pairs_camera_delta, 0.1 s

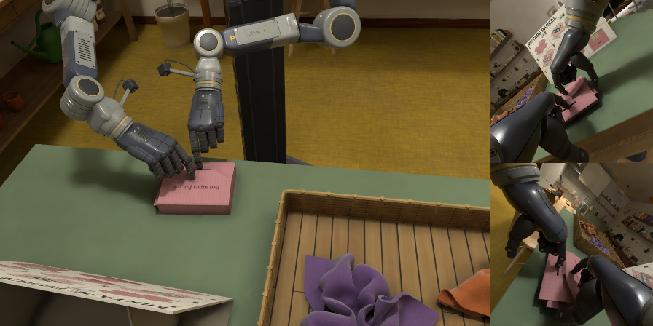R -152 23 879, 28 74 61, 89 5 -46, 49, tips 15 3 124, 15 91 125, 6 43 74, -10 40 66, -21 39 59. L -94 -24 938, 7 84 53, 10 -54 84, 58, tips 15 3 124, 15 -97 125, 6 -44 74, -10 -40 66, -21 -39 60. Base. Camera 661, -8 -71 -70

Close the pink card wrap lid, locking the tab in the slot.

R: position x=+4 y=+2 z=+3 rotation rx=-0.1 ry=+0.2 rz=-0.3 grip=+1 thumb thumb_x=+0 thumb_y=+0 thumb_z=+0 index index_x=+0 index_y=-1 index_z=+0 middle middle_x=+0 middle_y=+0 middle_z=+0 ring ring_x=+0 ring_y=+1 ring_z=+0 little little_x=+0 little_y=+0 little_z=+0 | L: position x=+0 y=+0 z=+0 rotation rx=+0.2 ry=+0.0 rz=+0.0 grip=-1 thumb thumb_x=+0 thumb_y=+0 thumb_z=+0 index index_x=+0 index_y=+0 index_z=+0 middle middle_x=+0 middle_y=+0 middle_z=+0 ring ring_x=+0 ring_y=+0 ring_z=+0 little little_x=+0 little_y=+0 little_z=+0
